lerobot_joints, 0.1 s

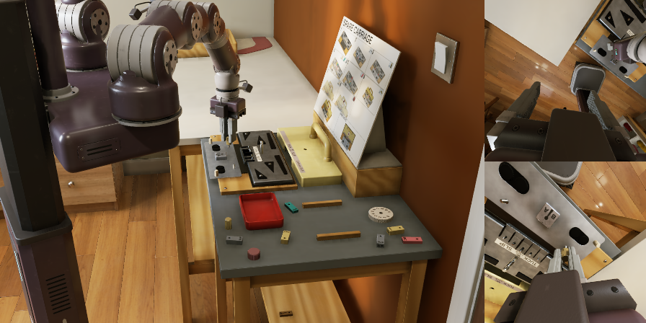R joints -44 82 5 46 0 47 -164, 447 191 53, 0 0 -100, -48 88 0, 15. L joints 32 13 19 116 0 32 -32, 335 361 279, 0 0 -100, 0 -100 0, 94. Torso joints 819. Base. Camera -260 -1066 688, 46 77 -45, 85 -52 -1
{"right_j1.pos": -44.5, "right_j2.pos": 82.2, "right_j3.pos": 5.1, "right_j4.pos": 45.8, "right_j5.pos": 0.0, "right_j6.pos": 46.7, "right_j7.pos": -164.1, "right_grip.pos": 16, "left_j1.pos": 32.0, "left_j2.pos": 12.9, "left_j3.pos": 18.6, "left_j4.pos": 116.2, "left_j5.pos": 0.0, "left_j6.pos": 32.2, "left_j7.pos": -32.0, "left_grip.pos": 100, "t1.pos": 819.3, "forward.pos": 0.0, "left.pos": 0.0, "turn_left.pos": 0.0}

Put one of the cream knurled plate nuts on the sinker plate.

{"right_j1.pos": -44.4, "right_j2.pos": 83.9, "right_j3.pos": 4.6, "right_j4.pos": 44.3, "right_j5.pos": 0.0, "right_j6.pos": 47.0, "right_j7.pos": -163.9, "right_grip.pos": 10, "left_j1.pos": 32.0, "left_j2.pos": 13.2, "left_j3.pos": 18.6, "left_j4.pos": 115.9, "left_j5.pos": 0.0, "left_j6.pos": 32.4, "left_j7.pos": -32.0, "left_grip.pos": 100, "t1.pos": 819.1, "forward.pos": 0.1, "left.pos": 0.0, "turn_left.pos": 0.0}
